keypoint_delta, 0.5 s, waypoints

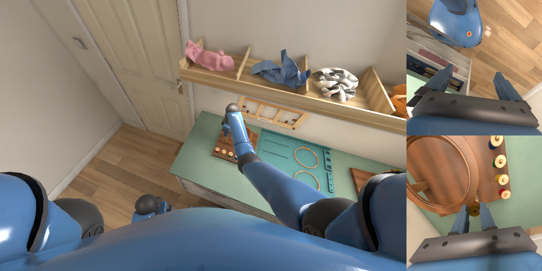R 162 767 522, 0 100 0, -51 0 -86, 27. L -212 789 60, 0 100 0, -100 0 0, 94. Base. Camera 1735, 0 84 55, 100 0 0

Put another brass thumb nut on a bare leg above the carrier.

R501501499512501461485501542 L500500500 B500500500
